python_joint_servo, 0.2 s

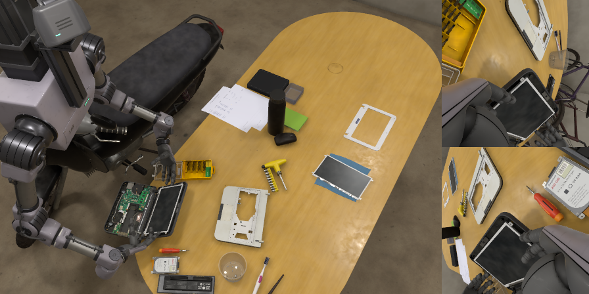R joints -20 13 82 88 -67 29, 233 -125 147, -11 99 11, 57 15 -81, 96, tips 15 -12 123, 28 128 112, 5 100 125, -18 125 113, -40 102 103. L joints -19 15 76 96 -68 21, 228 140 142, -10 -98 14, -61 17 77, 96, tips 15 12 123, 27 -111 122, 5 -128 120, -17 -112 120, -40 -101 104. Torso joints 679. Base. Camera 811 -773 1695, -18 57 -80, 97 23 -6
right.servo_j([-0.353, 0.228, 1.430, 1.542, -1.171, 0.500])
right.gripper.move(0.096)
right.move_thumb(0.015, -0.012, 0.123)
right.move_index(0.028, 0.128, 0.112)
right.move_middle(0.005, 0.100, 0.125)
right.move_ring(-0.018, 0.125, 0.113)
right.move_little(-0.040, 0.102, 0.103)
left.servo_j([-0.330, 0.265, 1.327, 1.677, -1.186, 0.367])
left.gripper.move(0.096)
left.move_thumb(0.015, 0.012, 0.123)
left.move_index(0.027, -0.111, 0.122)
left.move_middle(0.005, -0.128, 0.120)
left.move_ring(-0.017, -0.112, 0.120)
left.move_little(-0.040, -0.101, 0.104)
torso.move(0.679)
base.move(0.000, 0.000, 0.000)

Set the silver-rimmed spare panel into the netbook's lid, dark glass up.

right.servo_j([-0.301, 0.213, 1.377, 1.528, -1.219, 0.557])
right.move_index(0.028, 0.130, 0.111)
right.move_ring(-0.017, 0.116, 0.118)
right.move_little(-0.039, 0.102, 0.103)
left.servo_j([-0.278, 0.248, 1.277, 1.646, -1.238, 0.439])
left.move_index(0.026, -0.111, 0.122)
left.move_middle(0.005, -0.121, 0.123)
left.move_ring(-0.016, -0.111, 0.120)
left.move_little(-0.040, -0.102, 0.103)
